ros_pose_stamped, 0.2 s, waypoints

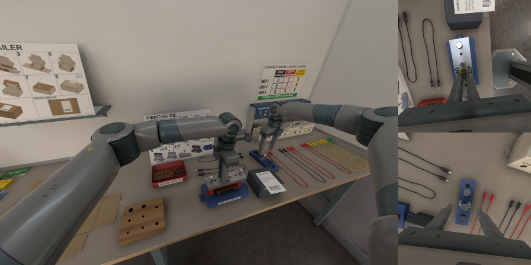R 659 -555 891, 0 0 -100, 18 -98 0, 76. L 516 -219 913, 0 0 -100, -100 -5 0, 12. Base. Camera 144 -25 1377, 84 -20 -50, -24 -97 0
right_pose: {position: {x: 0.6587, y: -0.5554, z: 0.8910}, orientation: {x: 0.996, y: 0.089, z: 0.001, w: 0.000}}
right_gripper: {position: 0.0759}
left_pose: {position: {x: 0.5156, y: -0.2193, z: 0.9134}, orientation: {x: 0.726, y: -0.688, z: 0.000, w: 0.002}}
left_gripper: {position: 0.0125}
base: {forward: 0.0000, left: 0.0000, turn_left: 0.000}

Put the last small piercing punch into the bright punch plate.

right_pose: {position: {x: 0.6590, y: -0.5561, z: 0.8653}, orientation: {x: 0.996, y: 0.089, z: 0.001, w: 0.000}}
left_pose: {position: {x: 0.5157, y: -0.2191, z: 0.9132}, orientation: {x: 0.726, y: -0.688, z: 0.003, w: 0.000}}
left_gripper: {position: 0.0263}
base: {forward: -0.0001, left: 0.0001, turn_left: 0.000}
